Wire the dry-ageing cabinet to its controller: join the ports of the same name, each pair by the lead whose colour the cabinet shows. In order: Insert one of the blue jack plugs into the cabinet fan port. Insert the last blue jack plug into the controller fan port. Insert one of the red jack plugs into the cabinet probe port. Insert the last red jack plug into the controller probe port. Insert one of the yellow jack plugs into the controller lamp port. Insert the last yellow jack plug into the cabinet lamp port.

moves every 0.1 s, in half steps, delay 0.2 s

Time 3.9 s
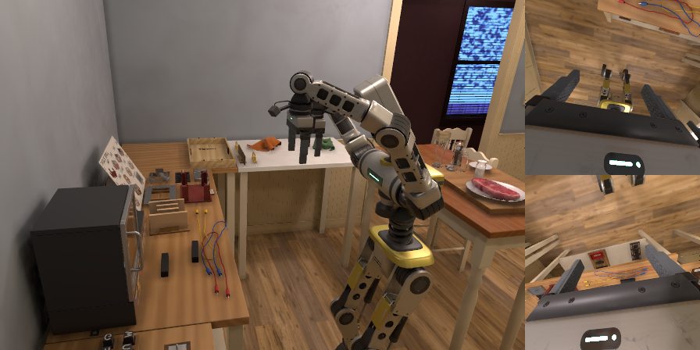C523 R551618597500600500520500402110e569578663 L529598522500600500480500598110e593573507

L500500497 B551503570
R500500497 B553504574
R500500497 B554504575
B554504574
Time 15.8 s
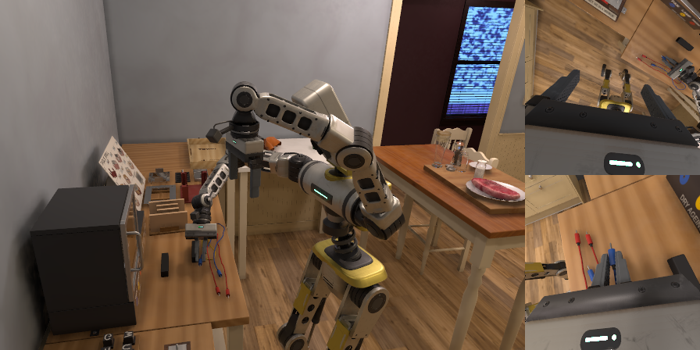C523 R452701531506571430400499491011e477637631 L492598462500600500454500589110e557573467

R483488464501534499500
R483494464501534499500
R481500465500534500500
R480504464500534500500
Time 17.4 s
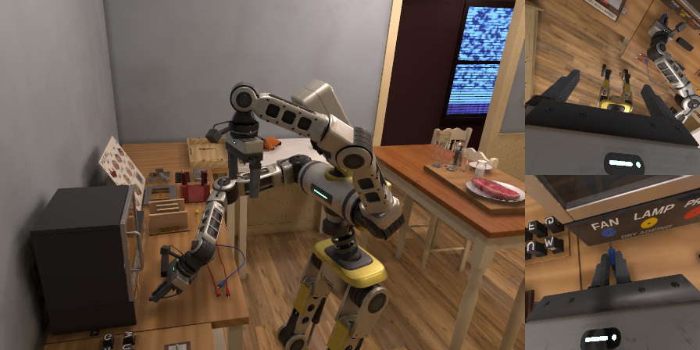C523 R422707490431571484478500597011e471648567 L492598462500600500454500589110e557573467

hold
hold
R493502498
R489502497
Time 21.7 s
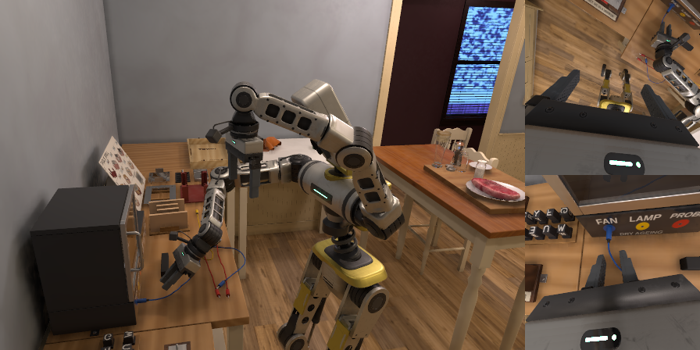C523 R428699495435570471460500592025e467644581 L492598462500600500454500589110e558573467

R608508580500442500500e523488629
R609516578500442500500e534492621
R604522575500444497500e543494613
R595526570500448497500e545492595
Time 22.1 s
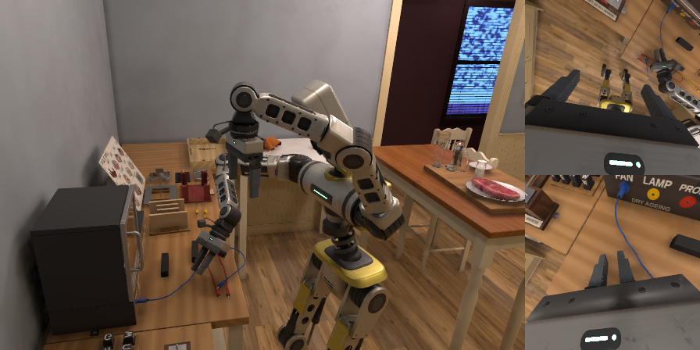C523 R454699515455570445422499562018e469640610 L492598462500600500454500589110e557573467

R577526556500458500500
R551520537500476500500
R529514519
R512508507
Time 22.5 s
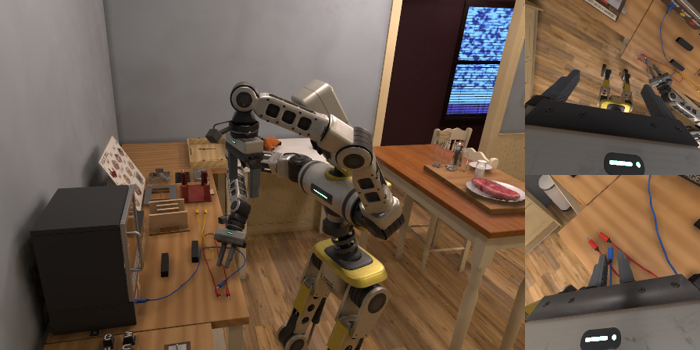C523 R473704529476570433406500533018e478639631 L492598462500600500454500589110e557573467

hold
R500500500500498500500
hold
hold
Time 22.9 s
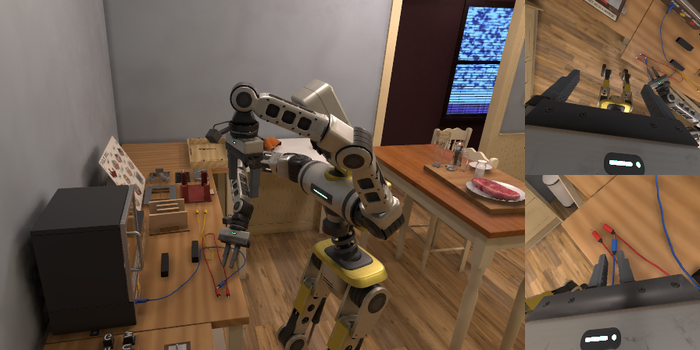C523 R475706530478571433405500531018e480640634 L492598462500600500454500589110e557573467

R493506490500502500500
R489514477500504500500
R486524464500506500500
R481530460500508500500
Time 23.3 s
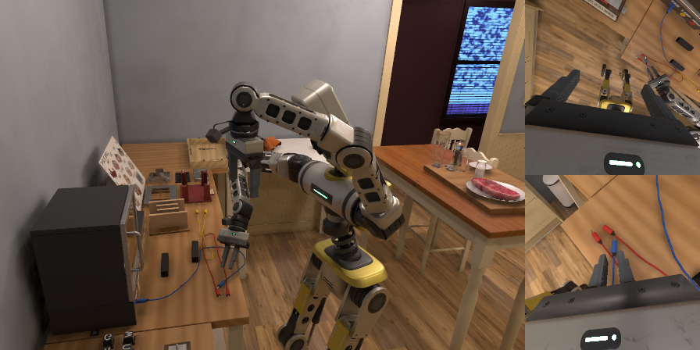C523 R474706529478571433405500531018e479640633 L492598462500600500454500589110e557573467

R487530471
R493524487
R499520496
R499516499
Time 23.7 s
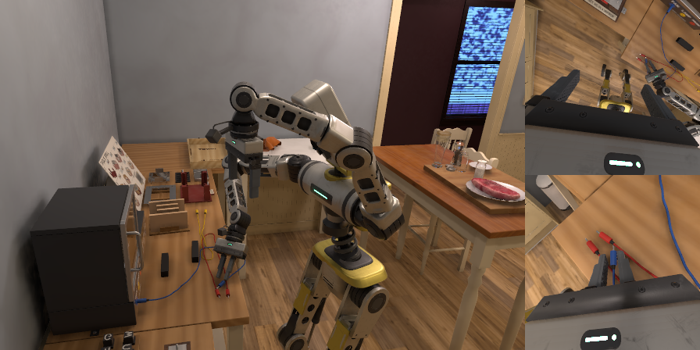C523 R471713522475571434406500535018e475645624 L492598462500600500454500589110e557573467

R494510503
R490502504e504504504
R493506504e505508509
R497512503
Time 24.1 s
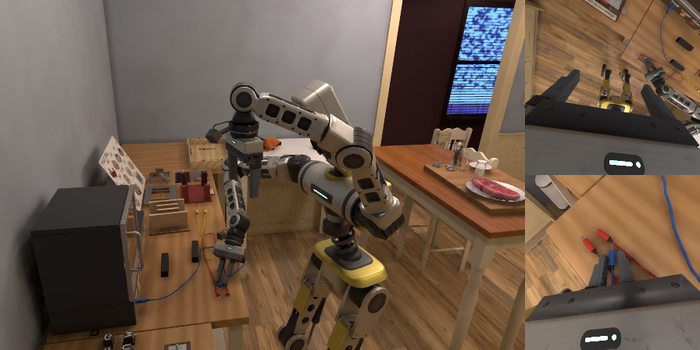C523 R471715522475571434406500535018e475648624 L492598462500600500454500589110e557573467

R499510501
hold
hold
R499508501503502500481
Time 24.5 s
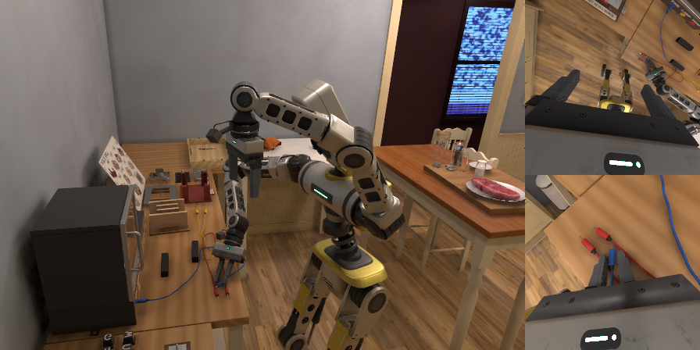C523 R470716522475570433406500535018e475649625 L492598462500600500454500589110e558573467

hold
hold
hold
hold
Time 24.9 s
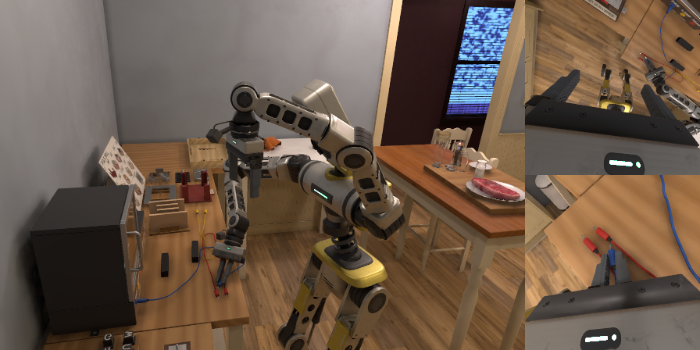C523 R470716522475570433406500535011e475649624 L492598462500600500454500589110e558573467

hold
R497508503503500500510
R497508503503500500507
hold
hold
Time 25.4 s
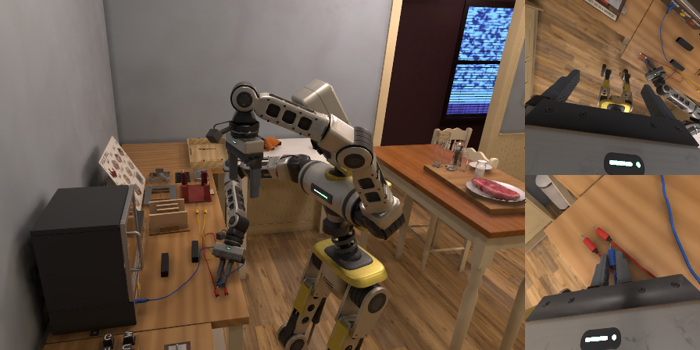C523 R470716522475570434406500535021e475649624 L492598462500600500454500589110e558573467

R501500501
R503486503
R508468514500500500500
R513452534
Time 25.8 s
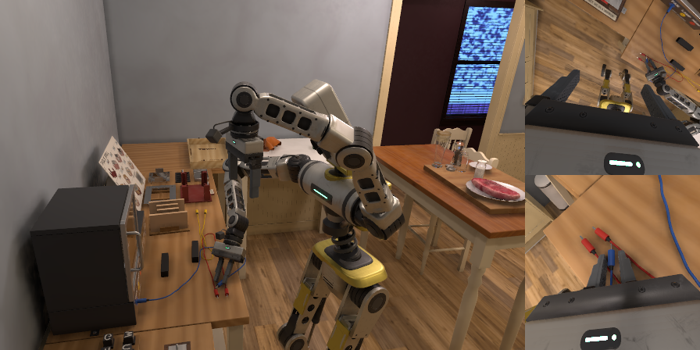C523 R470716522475571434406500535018e475649625 L492598462500600500454500589110e558573467

R516456543
R513472534
R506486519
hold
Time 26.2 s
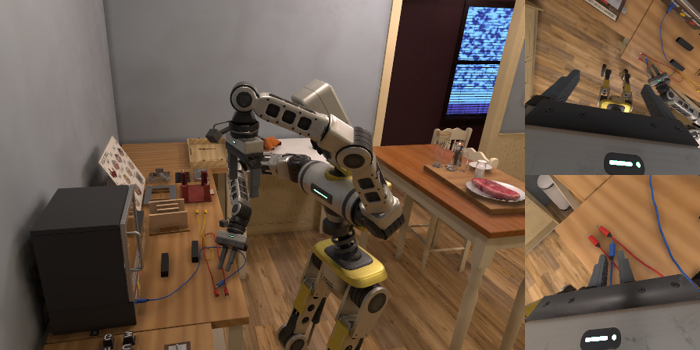C523 R473707530475570434406500535018e479644632 L492598462500600500454500589110e557573467

hold
hold
R495510480e484504477
R490522463e472510455
R490534460500498500500
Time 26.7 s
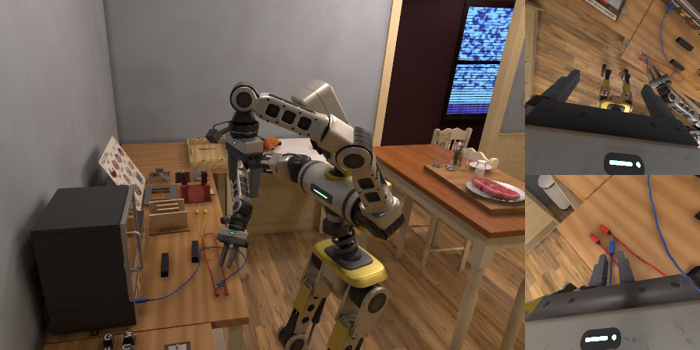C523 R473706531475571434406500535018e481642635 L492598462500600500454500589110e558573467

R491538467
R495532483
R497524494
R491512503
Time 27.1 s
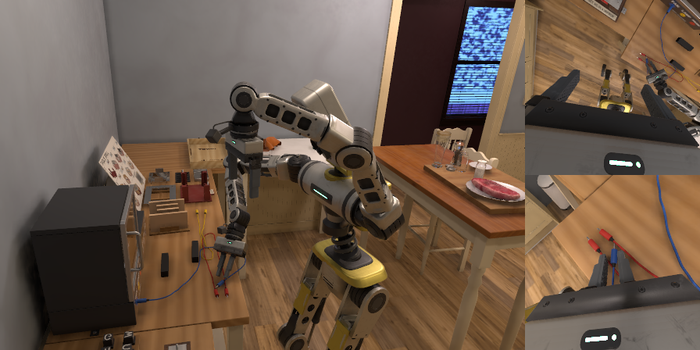C523 R471712523476571433406500534018e476646626 L492598462500600500454500589110e558573467

R486504505
R489506505
R496512501
hold
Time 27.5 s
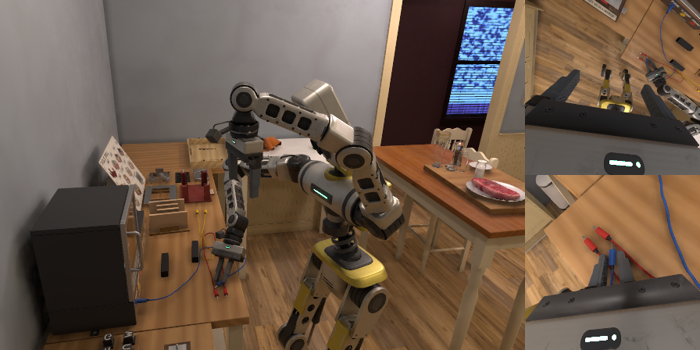C523 R469715523476570433406500534018e476648625 L492598462500600500454500589110e558573467

R499510501501500499481
hold
hold
hold
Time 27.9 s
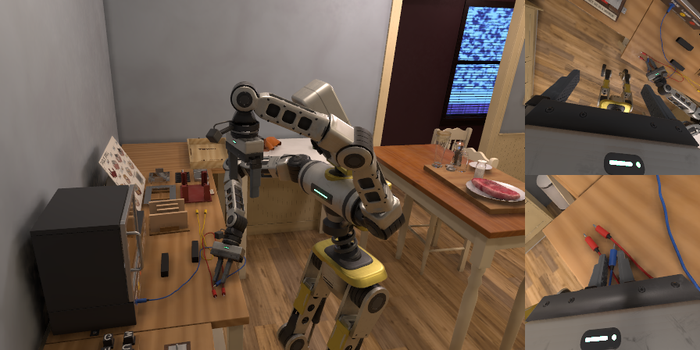C523 R469716523476570432406501534012e476648625 L492598462500600500454500589110e558573467

hold
hold
R497510503504502502510
R497510503504502502507
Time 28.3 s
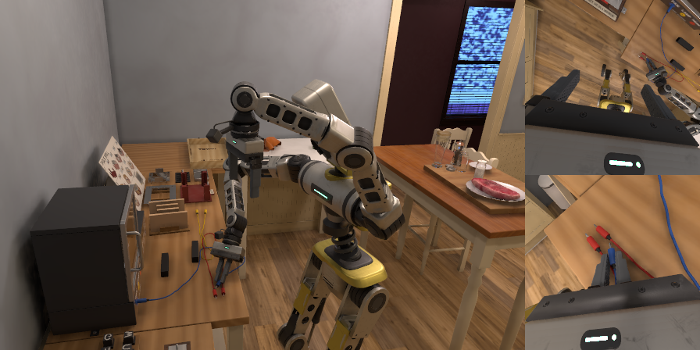C523 R469716523477570432406501534011e476648625 L492598462500600500454500589110e558573467

hold
hold
R500502503
R500488503
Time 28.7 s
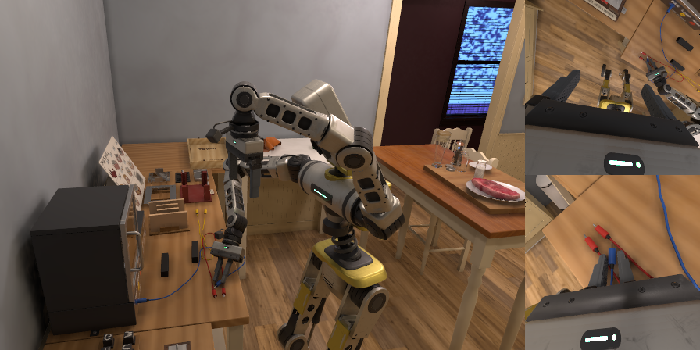C523 R469716523476570433406500534018e476648625 L492598462500600500454500589110e558573467

R505470514
R513452534500500500500
R516456543
R513472534e520474533
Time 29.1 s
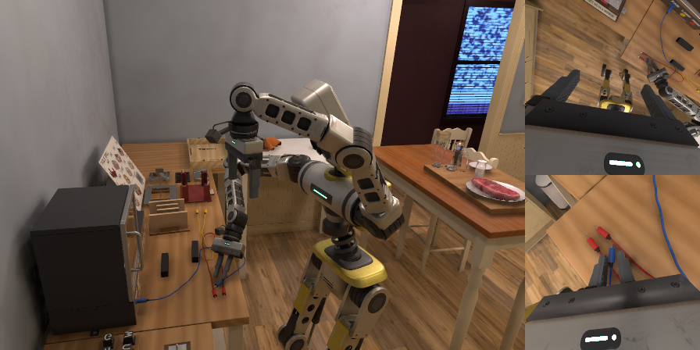C523 R469711525476571434406500534018e476646627 L492599462500600500454500589110e557573467

R509486519
R503494506
hold
hold
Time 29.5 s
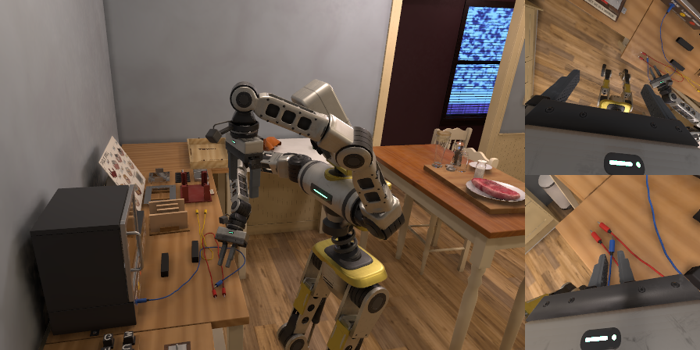C523 R472706532476571434406500534018e481641635 L492598462500600500454500589110e558573467

hold
R498506489
R494514476500502500500
R490524463500504500500
R487530457500504500500
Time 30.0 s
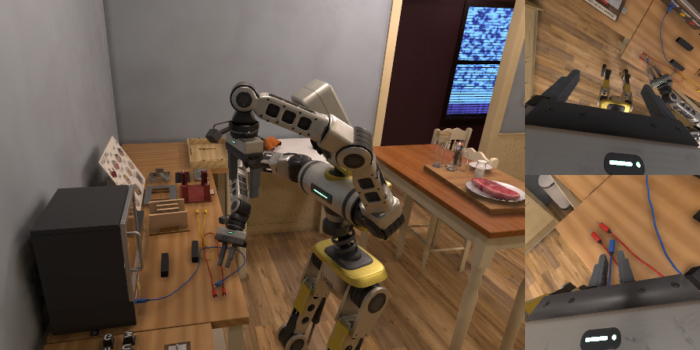C523 R472706531476571434406500534018e480641634 L492598462500600500454500589110e558573467

R490528469
R496526487
R500520497
R499516499
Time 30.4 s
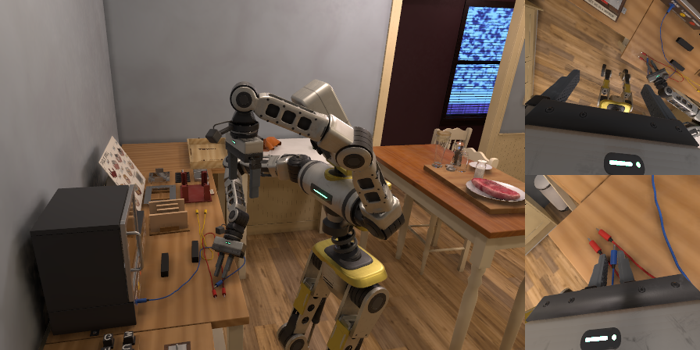C523 R469712523474571434407500537018e475646626 L492598462500600500454500589110e558573467

R491510503
R484504507
R487506507
R496510501
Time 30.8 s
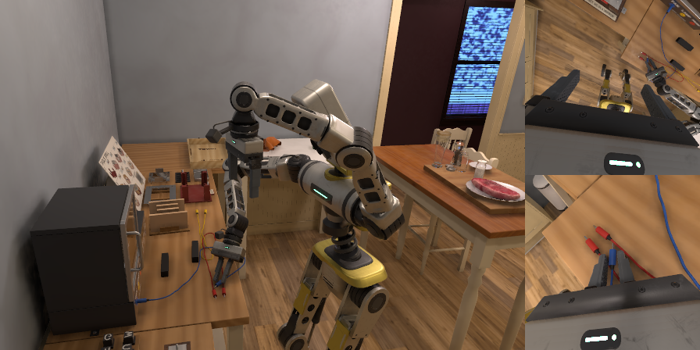C523 R469715522474571434407500537018e475648625 L492598462500600500454500589110e558573467

R499510501
hold
R499510501501502499481
hold
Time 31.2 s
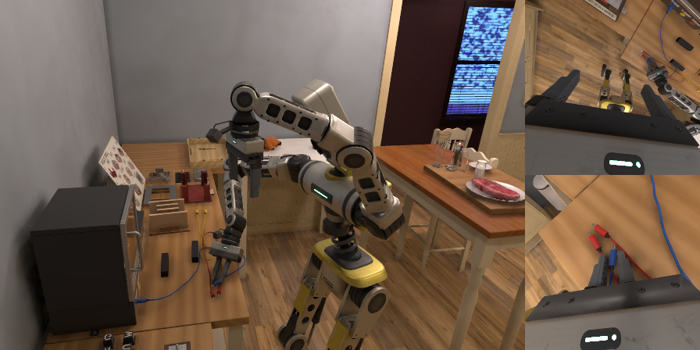C523 R467716523474570434407500536018e476648625 L492598462500600500454500589110e558573467

hold
hold
hold
hold
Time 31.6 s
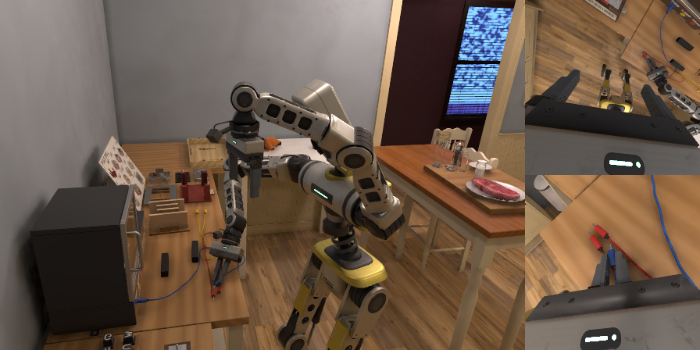C523 R467716523474570433407501537011e476648625 L492598462500600500454500589110e558573467

R497510503503500500510
R497510503503500500507
hold
R499510501503502500500
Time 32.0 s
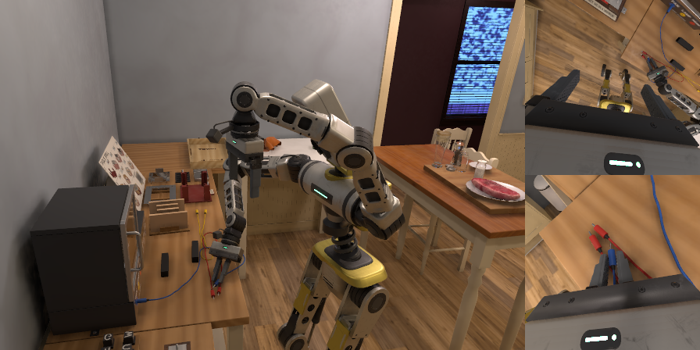C523 R467716523474570434407500537021e476648625 L492598462500600500454500589110e558573467

R500502503
R500486503
R505468514e504474516
R516452534e517466539
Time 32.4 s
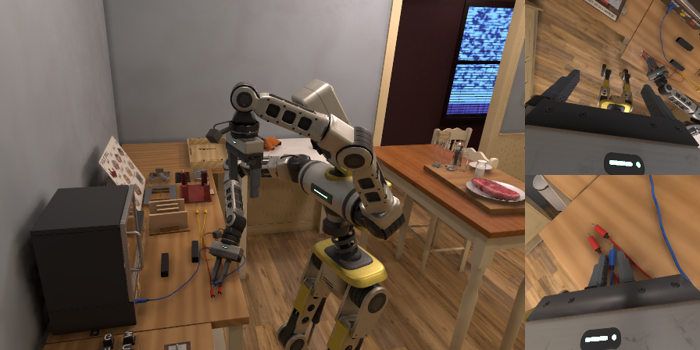C523 R467716523474570434407500537018e476648626 L492598462500600500454500589110e558573467

R517456542e525472548
R515472533e522480535
R506486519
R501496507
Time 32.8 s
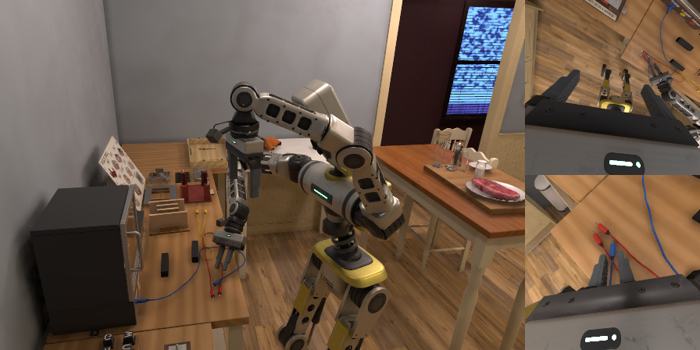C523 R469707530474571434407500537018e479642633 L492598462500600500454500589110e557573467

R501500501
hold
hold
R493512484500504500500
R490524469500510500500
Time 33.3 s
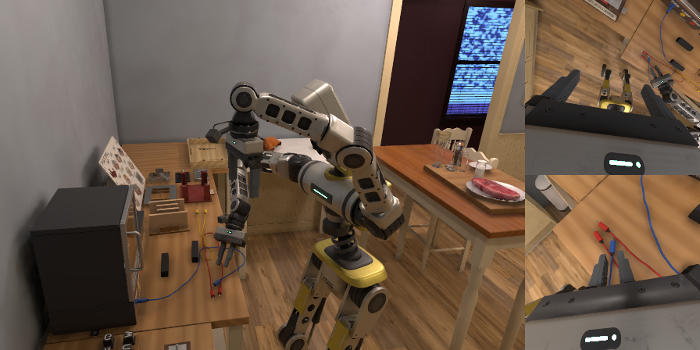C523 R470705532474571434407500537018e481641635 L492598462500600500454500589110e558573467

R489536461500514500500
R488540464500514500500
R492536477
R496526493
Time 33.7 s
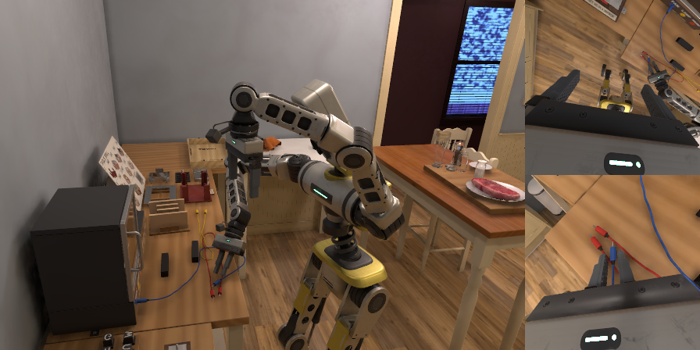C523 R468712525469571437410500544018e477646628 L492598462500600500454500589110e558573467

R500514500
hold
R500504500500502500500
hold
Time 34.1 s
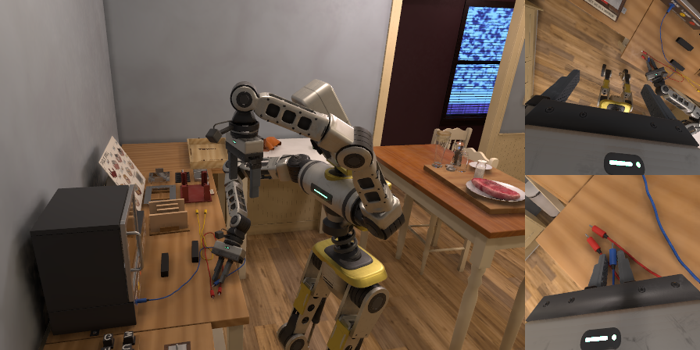C523 R468716523468571437411500546018e476650624 L492598462500600500454500589110e558573467

hold
R500504500500500500481
hold
R499504501503500500500
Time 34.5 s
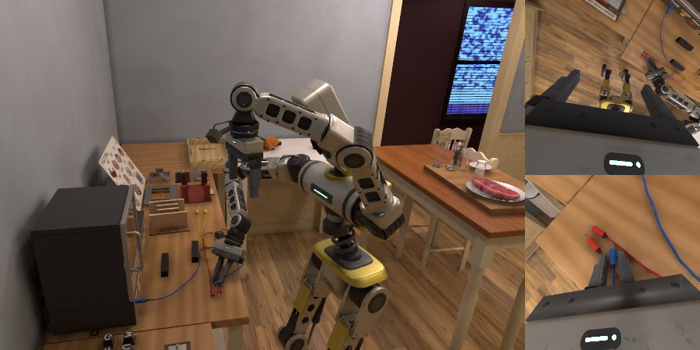C523 R467716523467570437411500547018e476651624 L492598462500600500454500589110e558573467

hold
hold
hold
hold
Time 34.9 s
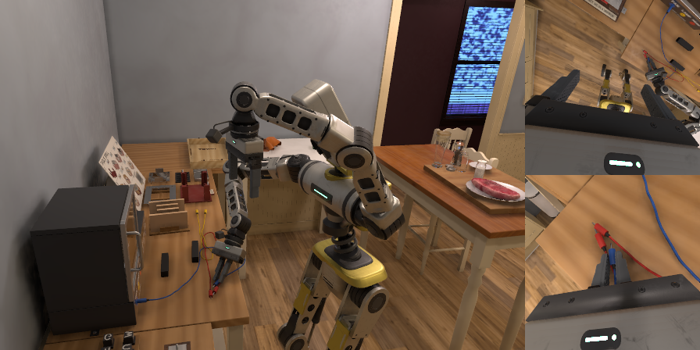C523 R468716523467571437411500546011e476650624 L492598462500600500454500589110e558573467

R498490504e497486503
R494476505e497476506
R476472501
R453480497
